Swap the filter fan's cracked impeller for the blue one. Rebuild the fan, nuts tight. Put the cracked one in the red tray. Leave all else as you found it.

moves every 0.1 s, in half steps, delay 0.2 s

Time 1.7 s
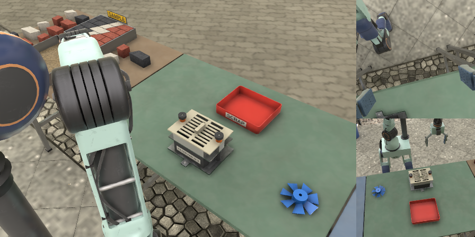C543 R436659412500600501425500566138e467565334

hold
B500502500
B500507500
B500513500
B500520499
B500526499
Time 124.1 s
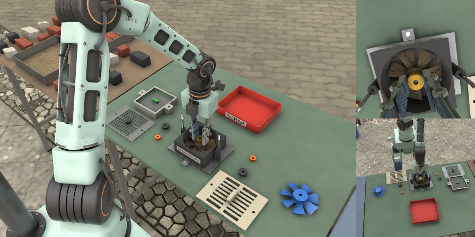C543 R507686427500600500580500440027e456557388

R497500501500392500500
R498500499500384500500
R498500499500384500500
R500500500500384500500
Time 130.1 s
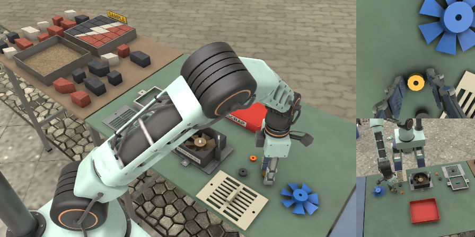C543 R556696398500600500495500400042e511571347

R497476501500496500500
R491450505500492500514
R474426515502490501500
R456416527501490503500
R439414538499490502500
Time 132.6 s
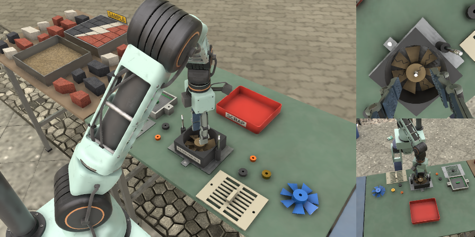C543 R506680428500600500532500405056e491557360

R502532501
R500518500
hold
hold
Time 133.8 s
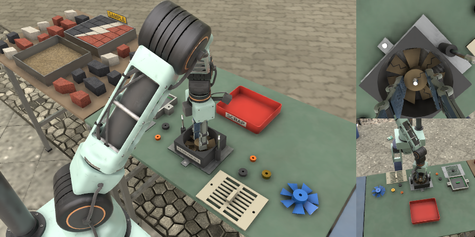C543 R506689428500600500532500405038e495561363

hold
hold
hold
R500472500500498500500
R500440500500496500500
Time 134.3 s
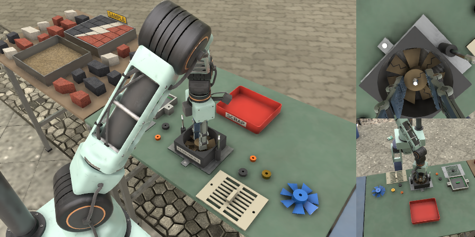C543 R506689428500600500532500405037e495561363

R499406502502494501500
R500386504502494501500
R498382510499494502500
R496396520499492502500
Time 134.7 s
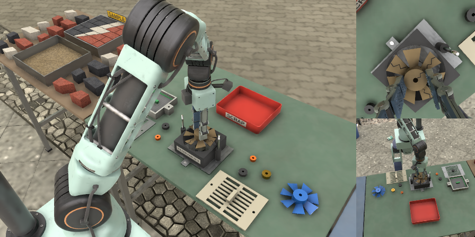C543 R506674428500600501535501406037e490556358

R496428542499492502500
R495464565497492501500
R494506593498494499500
R493538610500494500500
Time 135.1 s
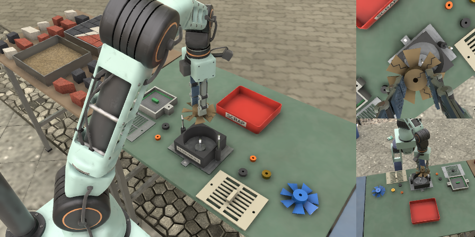C543 R506655434500600500540500408037e484552355

R493562612503492499500
R493578605503492499500
R492588592503494499500
R495598580503494499500
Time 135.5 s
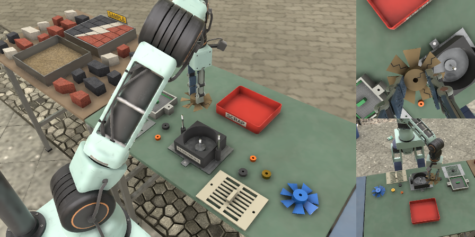C543 R504663457499600499545500411037e493564373

R498598553
R499592528503496499500
R500572511
R500548504
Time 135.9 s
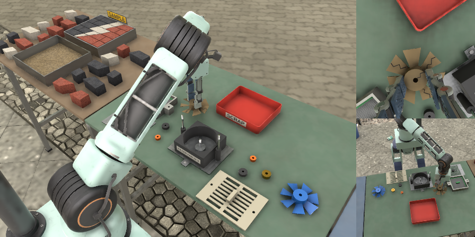C543 R503684472499600499548500413037e497580390

R500524500
R501508498500500500519
R501502498
hold
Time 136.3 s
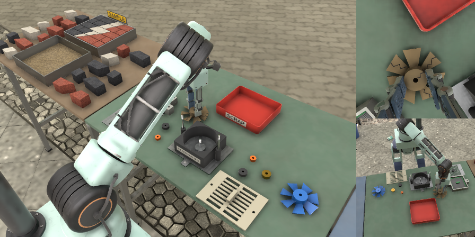C543 R503692473500600500549500413037e499585394

hold
hold
hold
R502474496500506500500
R509448489500514500500
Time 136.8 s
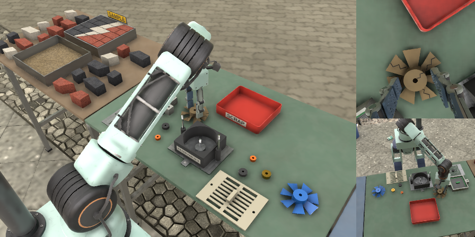C543 R503692472500600500549500413057e499585393

R525440465500518500500e504460458
R544448440500520500500e511456442
R562464419500520500500e514456430
R571482406500520500500e515462426
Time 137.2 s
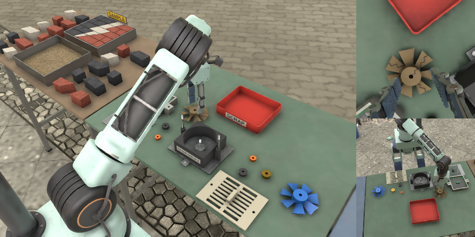C543 R505684469500600500542500409057e499579389

R576496400500522500500e517468427
R577502398499522502500
R577504398497522501500
R576504400498524499500
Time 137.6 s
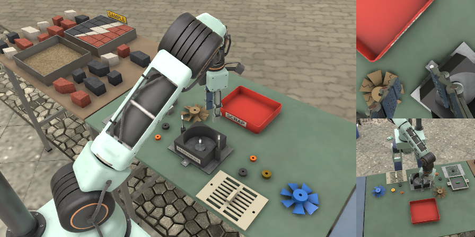C543 R520679450500600501527501404057e502570373

R575506397498524499500
R578506396500524500500
R577508398500524500500
R576508400498524499500
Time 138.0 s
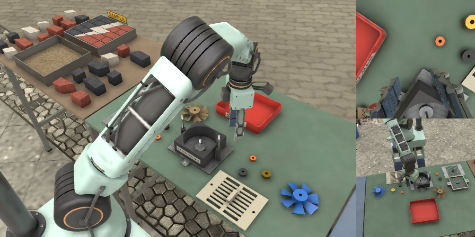C543 R537680427500600501510500400057e504566359

R574510399498522499500
R575514397498522499500
R575514397500522500500
R573512402500522500500
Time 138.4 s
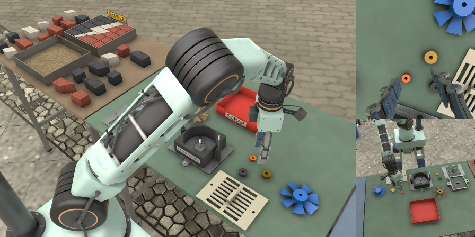C543 R553682405500600500492500400057e506566347

R564510414498520499500
R554508427498518499500
R539506447498518499500
R528506464500518500500
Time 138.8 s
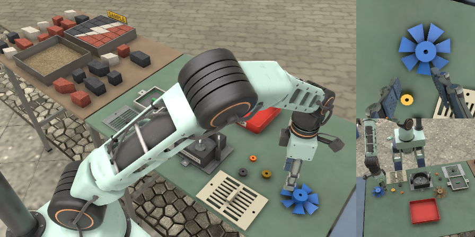C543 R569685384500600500476500403057e510569338

R513502484
hold
hold
hold
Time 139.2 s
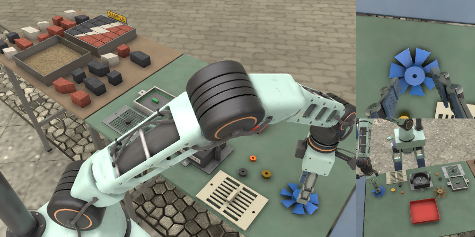C543 R576686376499600501465500406057e512572335

R499516502498500499500
R498532506
R499534508
R498524504
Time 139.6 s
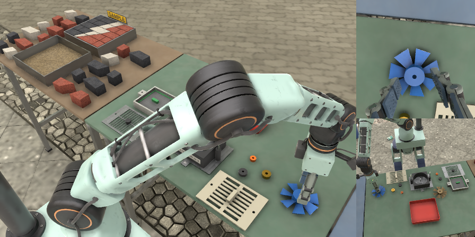C543 R575687376500600500465500406056e512572336

R499514502
hold
hold
R500498500500500500476
